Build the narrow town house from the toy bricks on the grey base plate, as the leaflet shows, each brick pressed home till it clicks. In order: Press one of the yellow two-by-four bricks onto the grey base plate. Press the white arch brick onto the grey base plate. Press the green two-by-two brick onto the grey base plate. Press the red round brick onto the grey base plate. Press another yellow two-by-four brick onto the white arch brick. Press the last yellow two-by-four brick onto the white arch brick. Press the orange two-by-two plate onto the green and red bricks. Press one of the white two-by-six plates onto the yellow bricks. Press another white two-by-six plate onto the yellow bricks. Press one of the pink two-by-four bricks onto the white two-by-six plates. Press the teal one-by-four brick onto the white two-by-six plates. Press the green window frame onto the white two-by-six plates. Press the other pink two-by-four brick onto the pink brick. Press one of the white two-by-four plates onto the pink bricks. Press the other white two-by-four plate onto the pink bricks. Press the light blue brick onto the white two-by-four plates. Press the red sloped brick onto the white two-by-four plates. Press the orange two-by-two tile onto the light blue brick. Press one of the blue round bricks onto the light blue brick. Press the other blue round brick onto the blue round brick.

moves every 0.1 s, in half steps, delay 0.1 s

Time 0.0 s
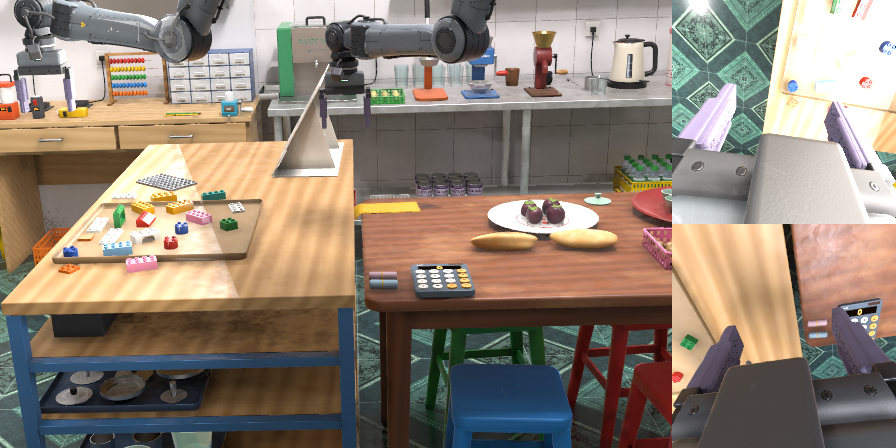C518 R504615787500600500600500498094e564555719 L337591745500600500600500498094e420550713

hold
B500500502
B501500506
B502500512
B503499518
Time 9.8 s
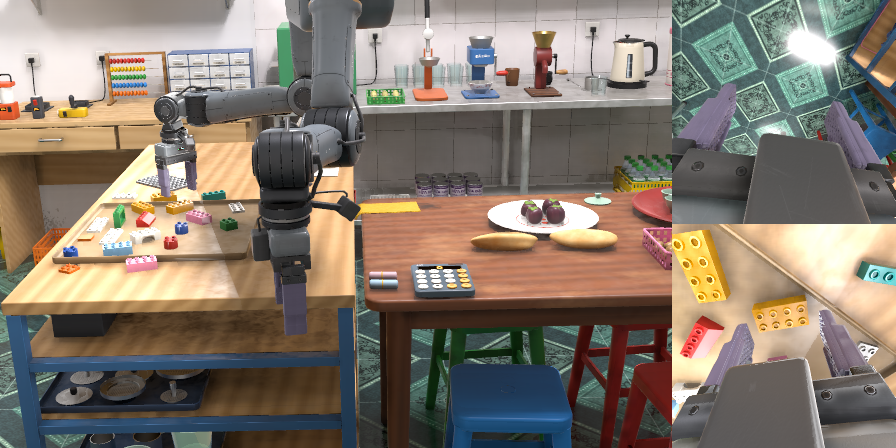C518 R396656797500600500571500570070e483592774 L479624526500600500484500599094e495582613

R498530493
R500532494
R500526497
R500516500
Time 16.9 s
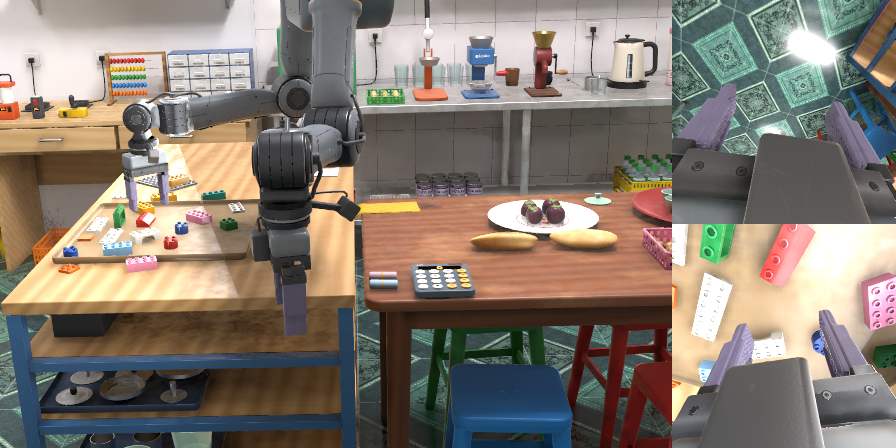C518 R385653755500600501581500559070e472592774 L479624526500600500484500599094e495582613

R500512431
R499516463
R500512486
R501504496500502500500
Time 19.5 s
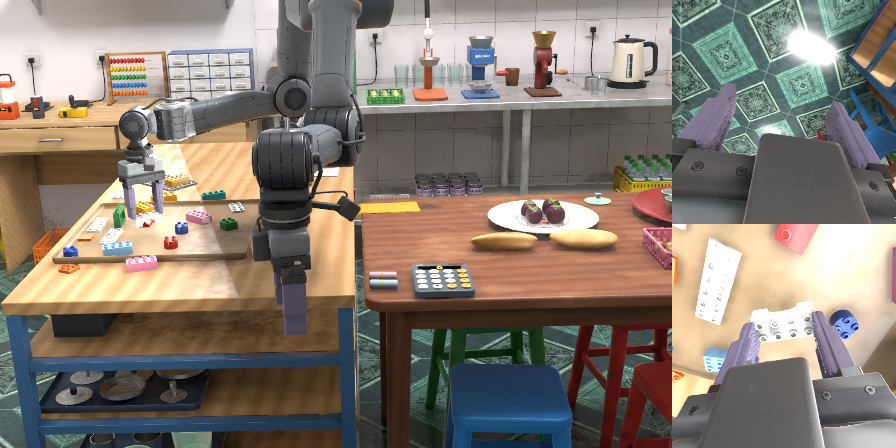C518 R384654751499600500581501558057e471592771 L479624526500600500484500599094e495582613

R494496602500494500500
R494500602500494500500
R494500602500494500500
R493498603500494500500
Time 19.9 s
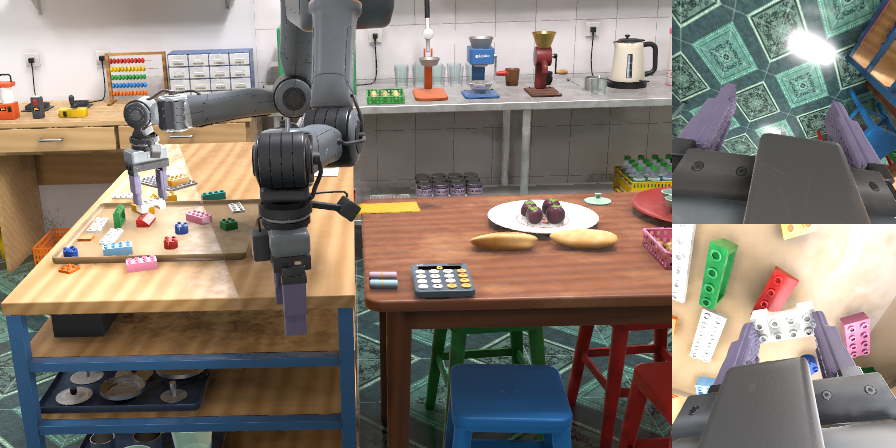C518 R383654773500600500578500562057e473592774 L479624526500600500484500599094e495582613

R493498603500494500500
R495500603503494500500
R495500603503494500500
R494500602500494500500
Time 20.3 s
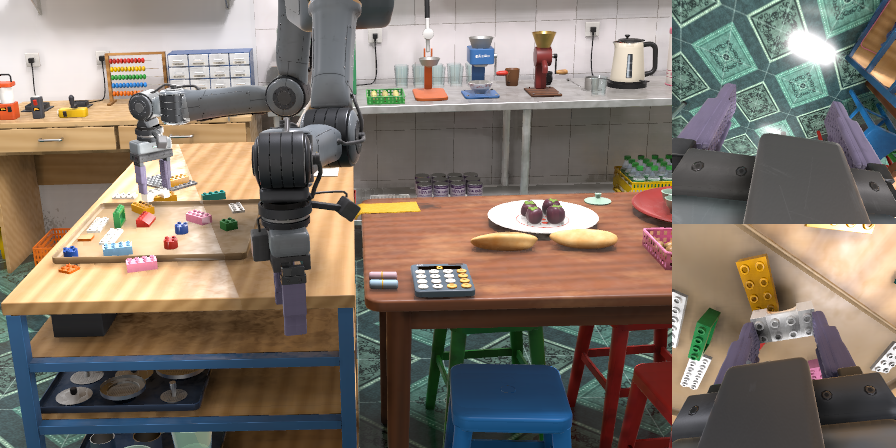C518 R381653796500600500575500566057e470592776 L479624526500600500484500599094e495582613

R493498603500492500500
R493498603501492501500
R495498603501494501500
R495498603500494500500
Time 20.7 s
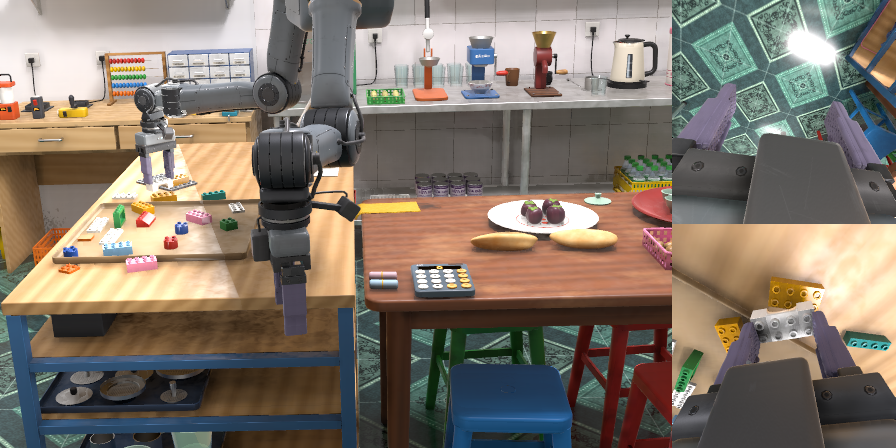C518 R380653819500600500572501570057e463590781 L479624526500600500484500599094e495582613

R494500602501494499500
R493500603501494499500
R494498602500494500500
R495498601501494501500
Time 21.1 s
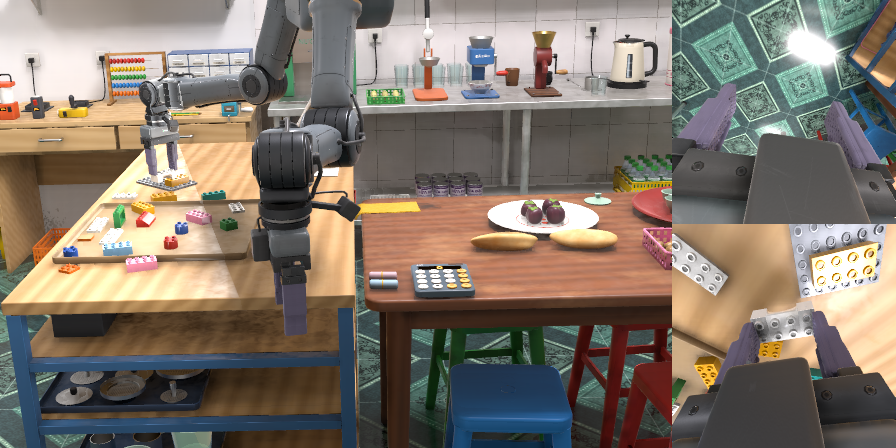C518 R378653842500600500568500573057e454587791 L479624526500600500484500599094e495582613

R494502596501496501500
R495506586
R497512558
R499518530
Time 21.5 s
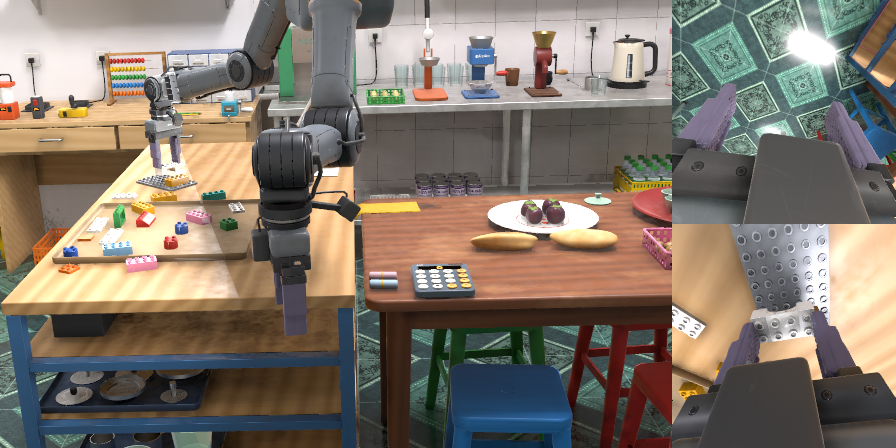C518 R377654862500600500566500575057e445579804 L479624526500600500484500599094e495582613

R500518508
R500512503
hold
hold
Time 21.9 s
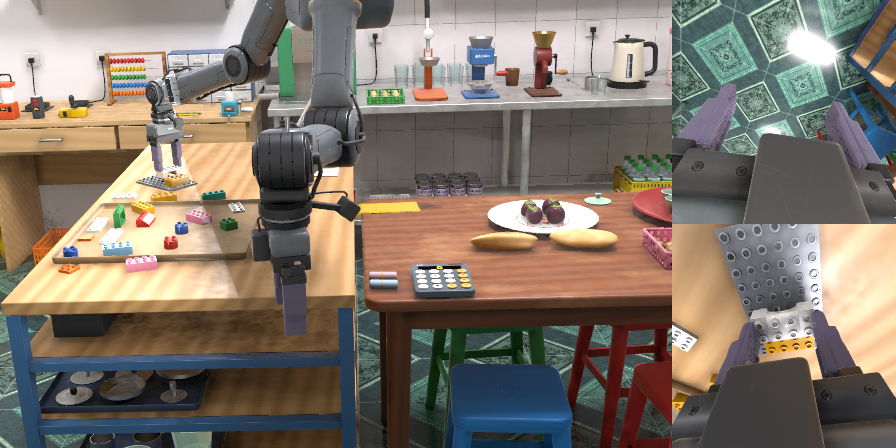C518 R377658864500600500566500575057e443577808 L479624526500600500484500599094e495582613

hold
hold
R501512496499500499500
R503522494
R503518497
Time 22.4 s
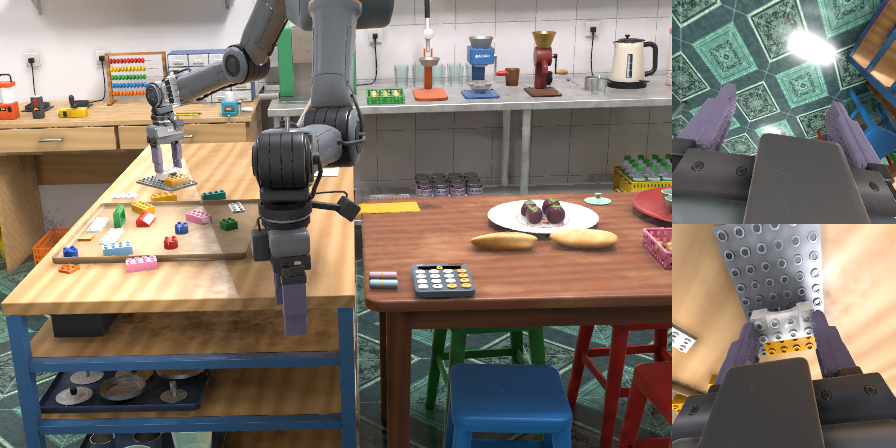C518 R378659864500600499566500575057e443576808 L479624526500600500484500599094e495582613

R501510499
R501506499
R501506499
R504514496
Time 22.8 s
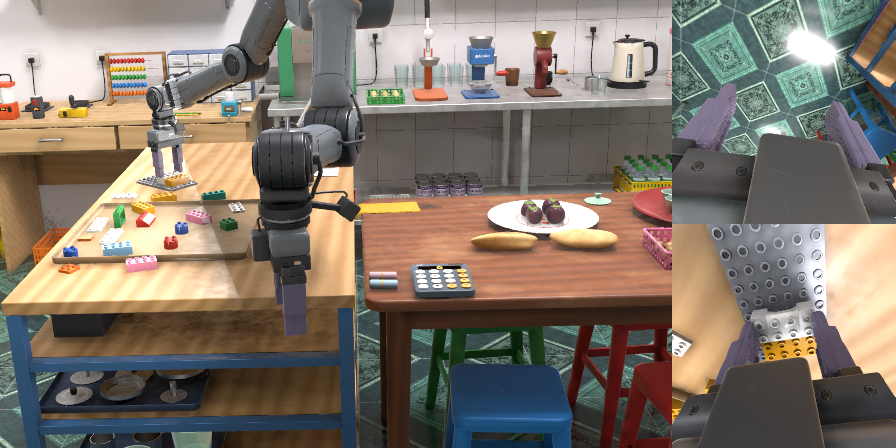C518 R378662863500600499566500575057e442576808 L479624526500600500484500599094e495582613

R506522494
R507524493
R507518493499500499500
hold
hold
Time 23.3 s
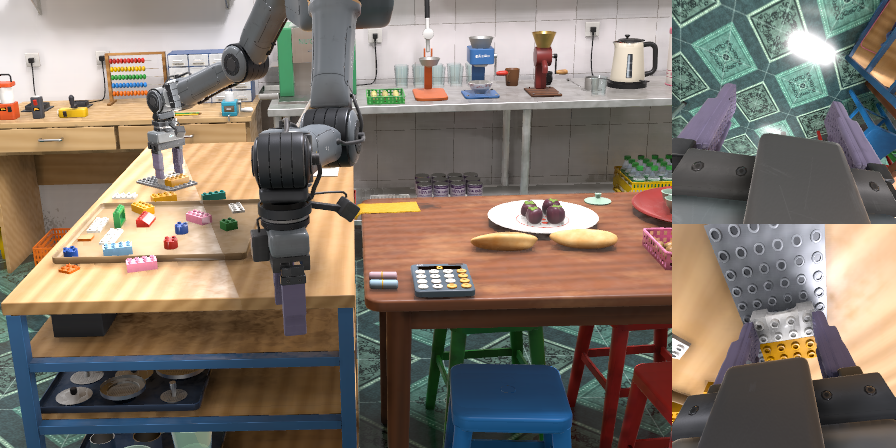C518 R378663863500600500566500575057e442576808 L479624526500600500484500599094e495582613

R503508497
R500500500499500499510
R500498500499500499507
hold
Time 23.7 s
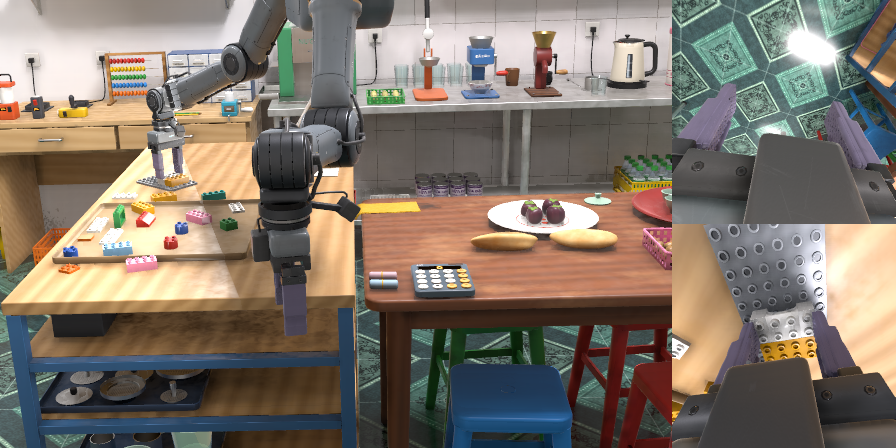C518 R378663863501600499566500575057e442576809 L479624526500600500484500599094e495582613

hold
R500496500
R501484499501500501500
R504470493503500503506
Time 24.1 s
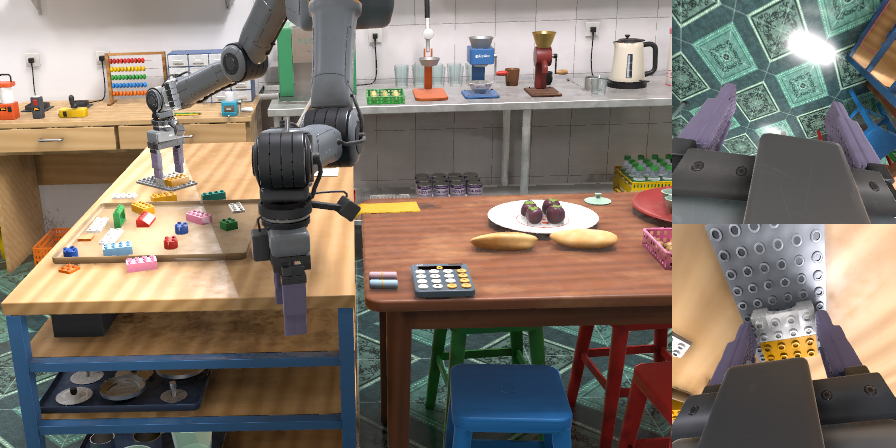C518 R378662863501600499566500575064e442575809 L479624526500600500484500599094e495582613

R518464464
R534464433
R545478410499504499500
R549492403499506499500
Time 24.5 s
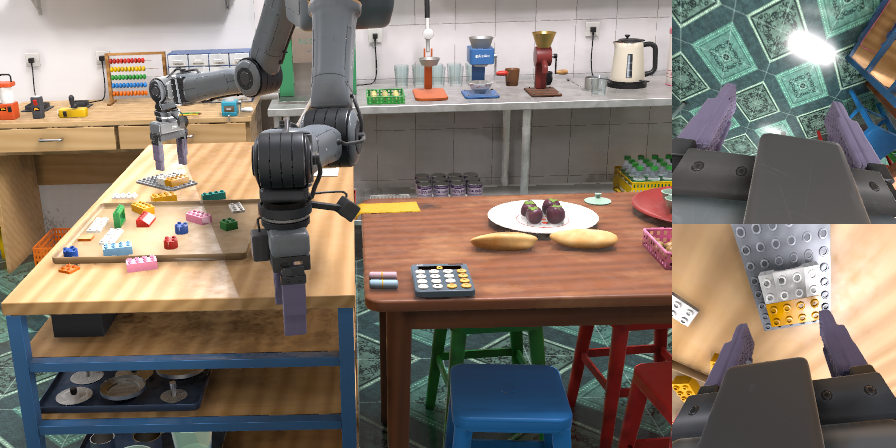C518 R383654853499600500567500575070e451583799 L479624526500600500484500599094e495582613

R549500403500506500500
R549502403500506500500
R549502403499506499500
R549502403499508499500
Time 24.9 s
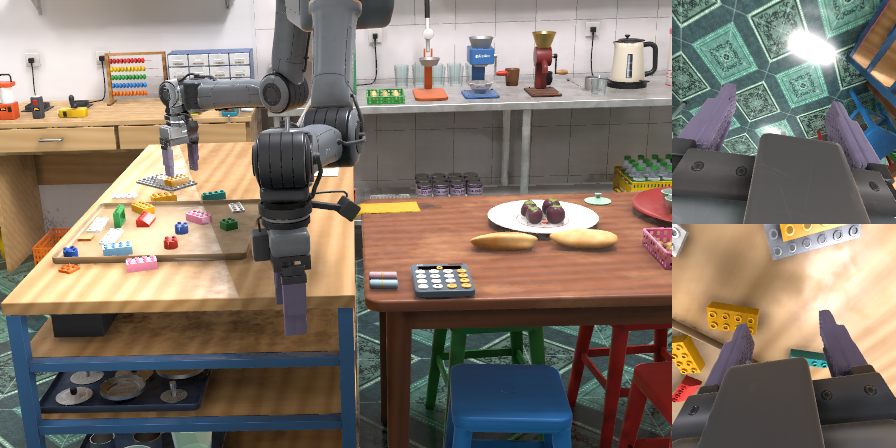C518 R393653832499600501570500571070e467591783 L479624526500600500484500599094e495582613

R549502403499508499500
R549502403499506499500
R547500404500506500500
R547500404500508500500
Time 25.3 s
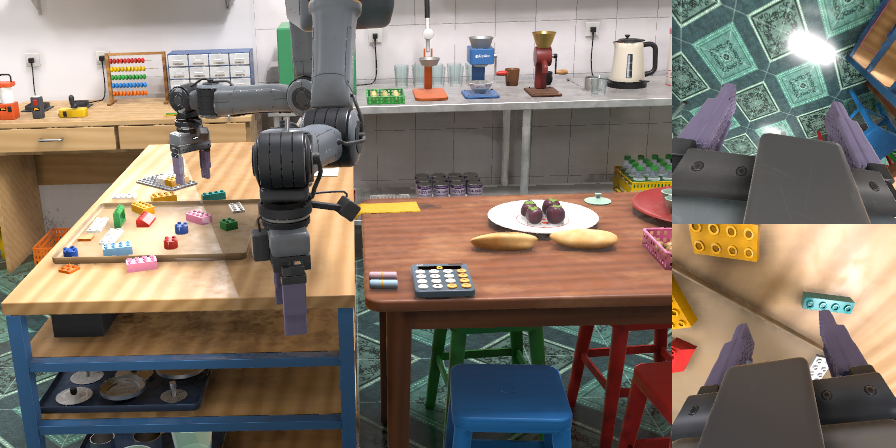C518 R404653811500600500574500567070e484592772 L479624526500600500484500599094e495582613

R549502403499508499500
R547502404499506499500
R549500405500506500500
R549500405499506501500
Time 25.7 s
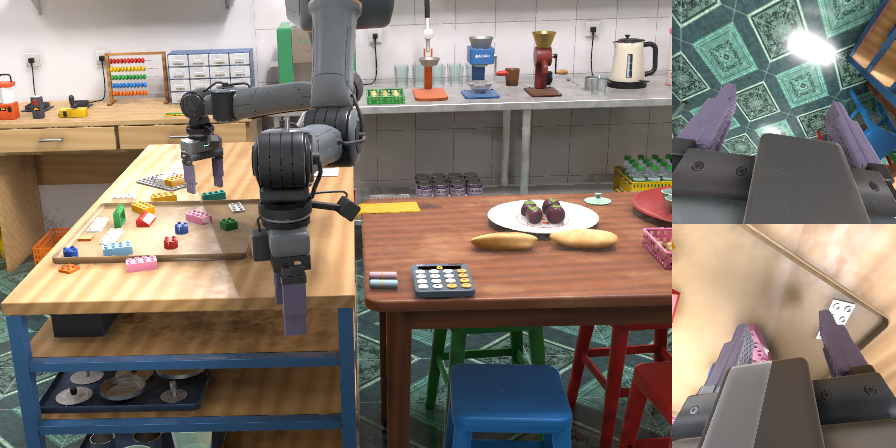C518 R415653789500600501578499563070e501589770 L479624526500600500484500599094e495582613

R547502404499506501500
R544502404499506499500
R544502407499504499500
R543504414
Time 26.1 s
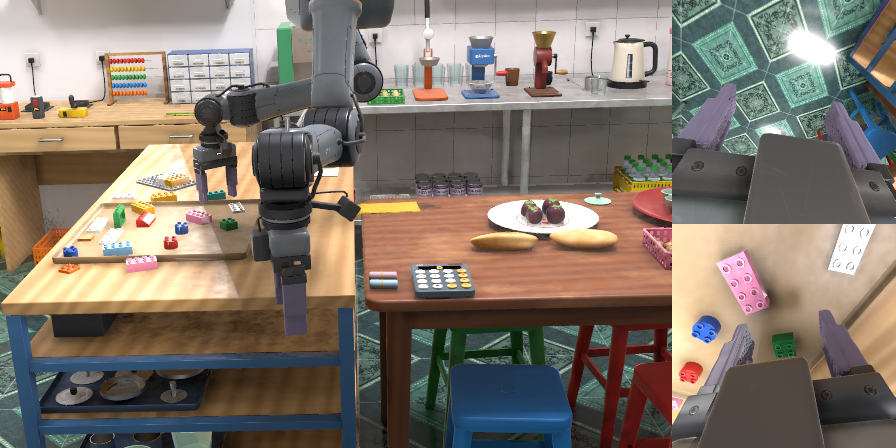C518 R425653768500600501580500559070e513585779 L479624526500600500484500599094e495582613

R533512440500502500500
R518518467
R504512484
R500504494
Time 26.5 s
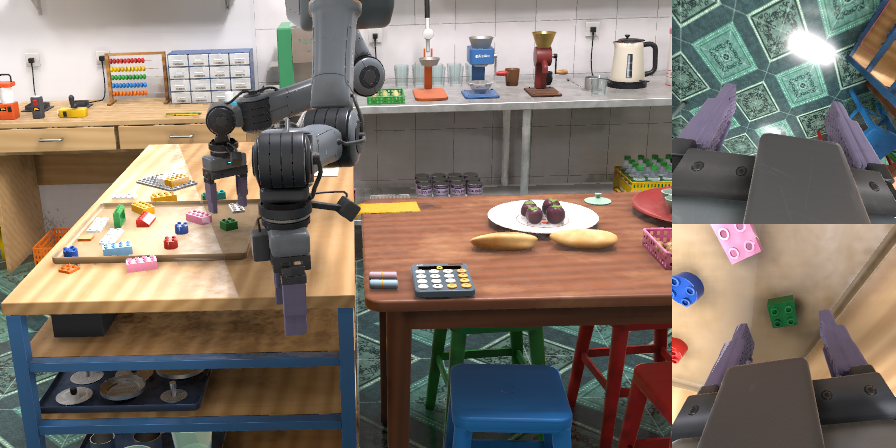C518 R432656757500600501581499558070e513583789 L479624526500600500484500599094e495582613

hold
hold
R500510503500500500470
R499522501
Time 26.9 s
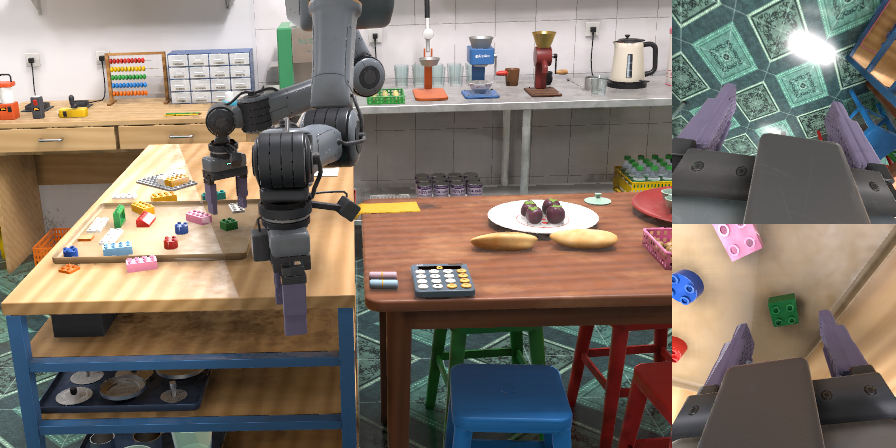C518 R431656756500600500581500558070e513584788 L479624526500600500484500599094e495582613

R499534501
R499540501
R499532501
R499520501
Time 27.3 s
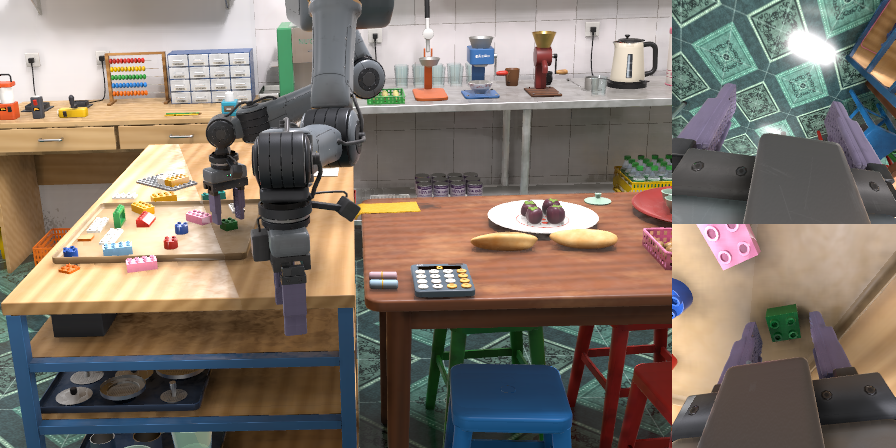C518 R431664757500600500581499558044e513584783 L479624526500600500484500599094e495582613

hold
R500502500
R500500500499500501460
hold
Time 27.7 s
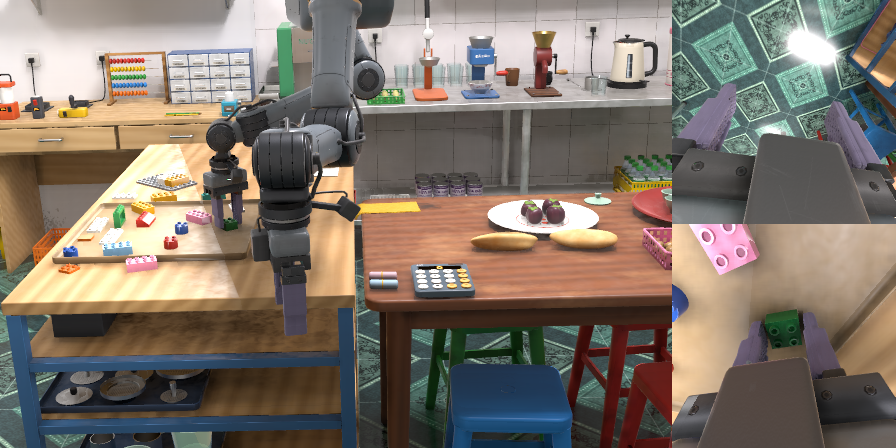C518 R431666757500600500581500558040e513584782 L479624526500600500484500599094e495582613

hold
R500500500
hold
hold
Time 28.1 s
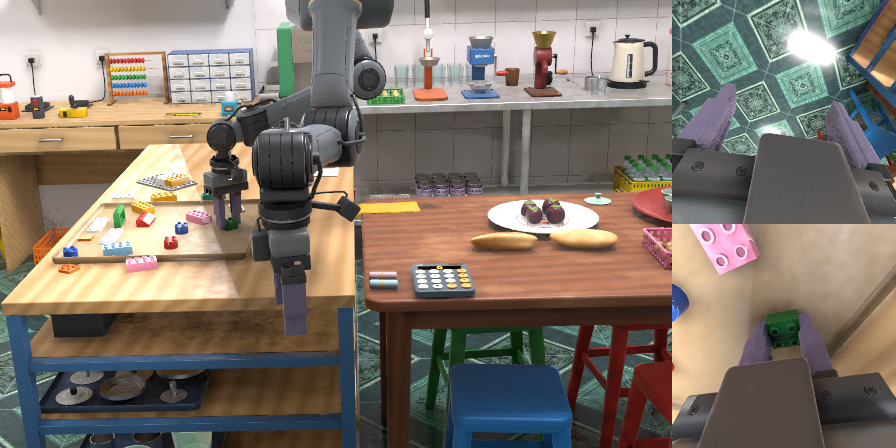C518 R431666757499600500581500558031e514584781 L479624526500600500484500599094e495582613

R500498500
R500490500
R500482500
R500478500
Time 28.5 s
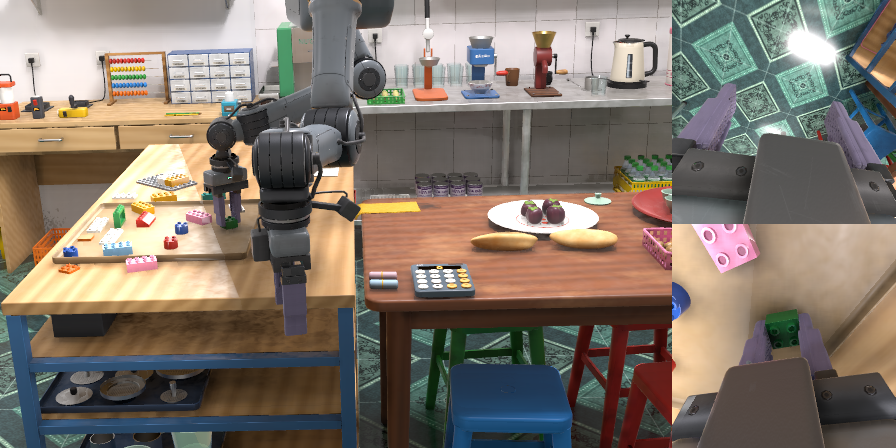C518 R431664757499600500581500558031e514584782 L479624526500600500484500599094e495582613

R500480500
R500488500
R500496500
hold
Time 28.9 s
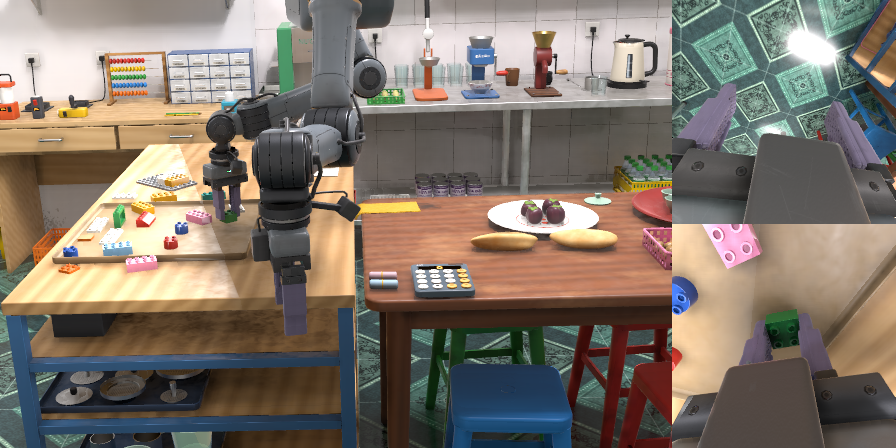C518 R431661757500600500581500558031e514584784 L479624526500600500484500599094e495582613

hold
B500500505
B500500519
B501500536
B502500550
